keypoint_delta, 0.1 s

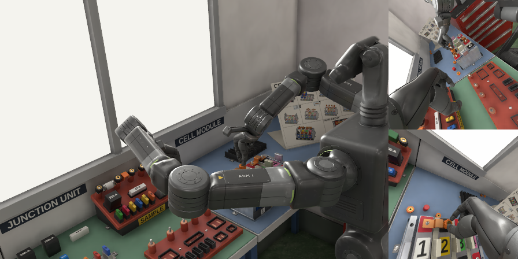R 114 730 1301, 0 100 -1, -32 1 95, 2, tips 15 35 124, 16 59 125, 6 44 75, -10 41 66, -22 39 59. L -131 669 1123, 0 100 0, -71 0 -70, 24, tips 15 -19 124, 15 -74 126, 6 -43 74, -10 -40 66, -22 -39 59. Base. Camera 1724, -3 41 91, 100 8 0

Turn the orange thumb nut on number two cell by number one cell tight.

R500501502513499501488499495t500499500i500499500m500500499r500500500l500500500 L500501501496500497503500503t500501500i500500500m500500500r500500500l500500500 B500500500
